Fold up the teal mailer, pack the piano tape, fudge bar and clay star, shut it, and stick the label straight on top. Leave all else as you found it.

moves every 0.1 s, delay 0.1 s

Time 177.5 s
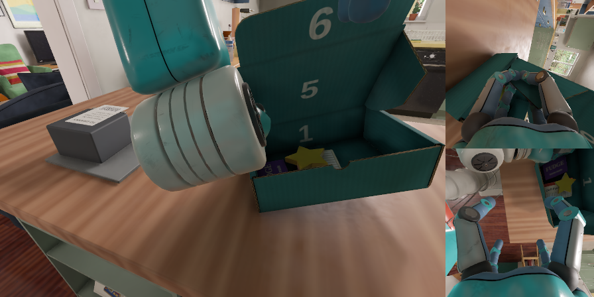C532 R529494283500600501592499538100t500443623i557500623m500557624r444500623e597452262 L508536327522540589432441543002t500507622i506500622m500492623r493500622e469455308 E520531

L509503497502500502500
L506503498502502504500
L504503498502503505500
L501503498502505504500
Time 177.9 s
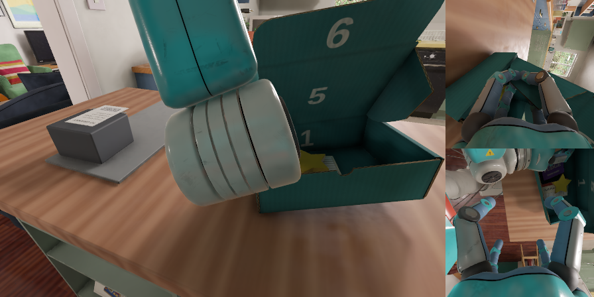C532 R529492284500600501592499538100t500443623i557500623m500557624r444500623e597450261 L510537326519538591434436540002t500507622i506500622m500492623r493500622e473456306 E520531

L497504499502506503500t500475481m500536466
L493504500502507502500
L491504500501508501500r534500467
L488504501501509501500
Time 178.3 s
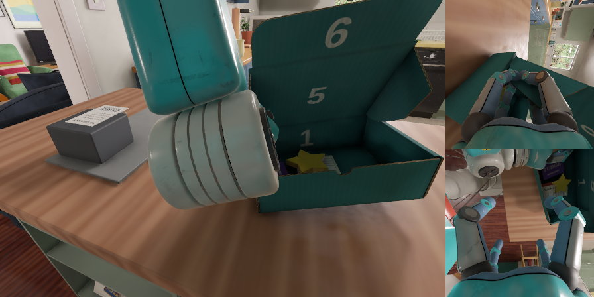C532 R529492284500600501592499538100t500443623i557500623m500557624r444500623e596450261 L509537326524535591440432542003t500508622i506500622m500492623r494500622e473455306 E520531

L486504502500509501500
L486504502500509502500
L486504502500508502500e488501507
L488504501500507502500e485503509
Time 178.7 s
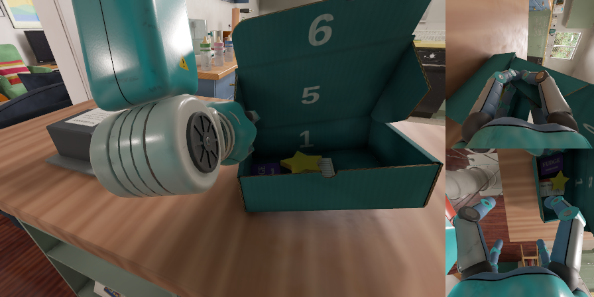C532 R529492284500600501592499538100t500443623i557500623m500557624r444500623e596450261 L505537327536534587445432549003t500508623i506500622m500492624r494500622e469454308 E520531

L490504501500506503500e486504508
L492504500500505503500e488503507
L493504500500504503500e491503505
Lt500474480i466500467e495503503
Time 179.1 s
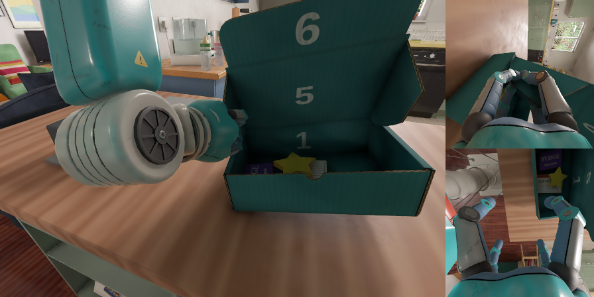C532 R529492284500600501592499538100t500443623i557500623m500557624r444500623e596450261 L501537328543533584449432553003t500508623i506500622m500492624r494500622e462454312 E520531

hold
hold
L499503498499500502500e497504502
L502502497498499501500e493507504
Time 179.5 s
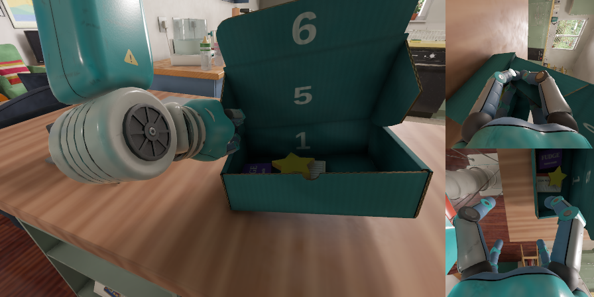C532 R529492284500600501592499538100t500443623i557500623m500557624r444500623e596450261 L501537328544534583450432554003t500508623i506500622m500492624r494500622e460454312 E520531

L504501497498497500500e494507504
L507500496498497500500e498506502
L510499496498497500500e503506499
L512499496499496500500e507506498
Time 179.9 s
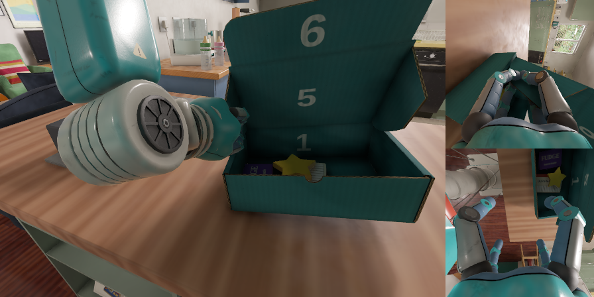C532 R529492284500600501592499538100t500443623i557500623m500557624r444500623e597450261 L502537328541535584447434553002t500507622i506500622m500492623r493500622e459456313 E520531

L513499496499494500500i466500467m500535468
L513499495499493500500
L511499496500492499500
L509500496501493497500
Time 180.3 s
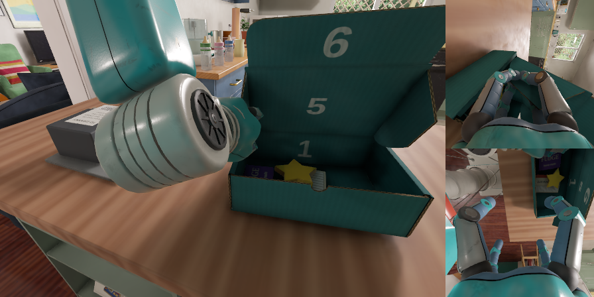C532 R529492284500600501592499538100t500443623i557500623m500557624r444500623e596450261 L507536326531537588442434548001t500507622i507500622m500492623r493500622e464459312 E520531

L505502496502495496500
L502503497504497496500
L501503497505500497500
L500503497504501498500
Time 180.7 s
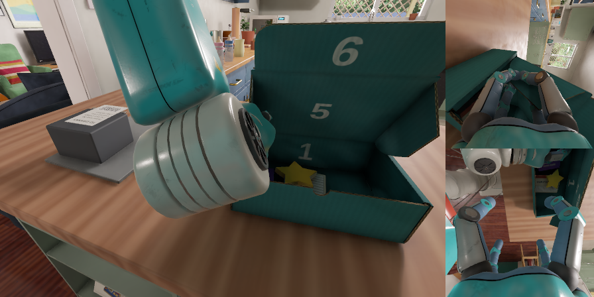C532 R529492284500600501592499538100t500443623i557500623m500557624r444500623e597450261 L509537326525533591437434541001t500507622i507500622m500492623r493500622e466463311 E520531

L499501498503501499500
hold
Lt500476481i466500466r534500465
hold
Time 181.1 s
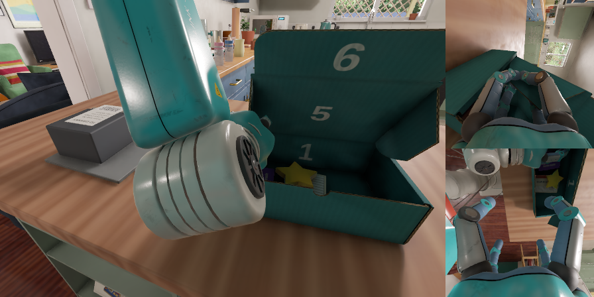C532 R529492284500600501592499538100t500443623i557500623m500557624r444500623e597450261 L509538325526529592437433539001t500507622i507500622m500492623r493500622e468465310 E520531

L500499499499500499500
L501497500497499499500
R501499500500498499500 L501494501494499500500
R506500501501484497500 L501491503491499501500
R511502503502470496500 L502489504488498501500
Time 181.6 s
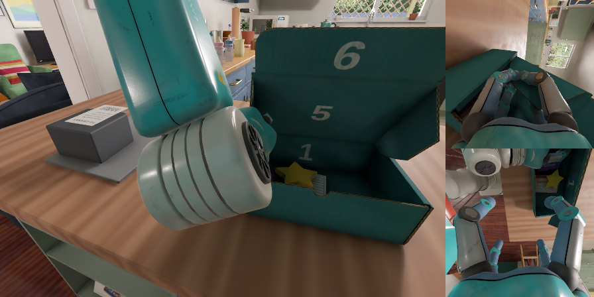C532 R529492284501600501592499539100t500443623i557500623m500557624r444500623e596450261 L509537326525533591437434541001t500507622i507500622m500492623r493500622e466463311 E520531

R514504504502463495500 L503487506486498502500
R514505505502461494500e508495494 L503487507485499502500e482473503
R511510510502461494500e506494495 L502487508484500503500e479473502
R508516516503462495500 L501487509485502504500t500476482m500535470r535500465
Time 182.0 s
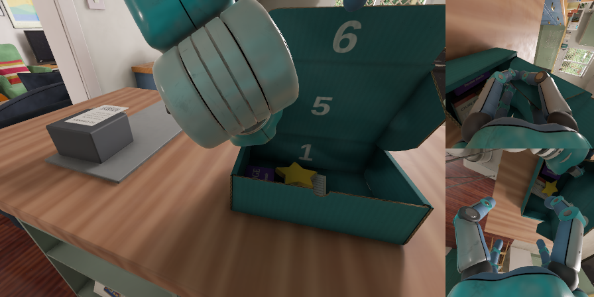C532 R535494287507599507554490583100t500443623i557500623m500557624r444500623e599450260 L510533328521555581439443554001t500507622i507500622m500492623r493500622e457450313 E520531

R504526526503462495500 L498489508488509504500
R500533534502461494500 L494491508491516503500
R497537538502461494500 L490493509494523503500
R497539538503462495500 L488494509496527503500
